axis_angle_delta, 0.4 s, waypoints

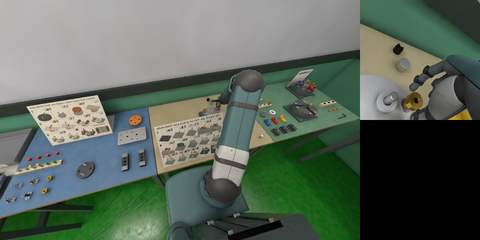R 615 -283 99, 0 1 -100, 87 -49 0, 14, tips 2 26 125, 28 66 125, 7 45 69. Base. Camera 13 158 818, 59 -12 -80, -20 -98 0

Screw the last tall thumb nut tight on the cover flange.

position: 0.0 0.0 0.0; rotation: 0.76 -0.46 0.45 0.1; gripper: 0.0; thumb: 0.6 1.7 -0.1; index: -0.4 -1.8 -0.3; middle: 0.0 0.0 0.0
base: 0.0 0.0 0.0
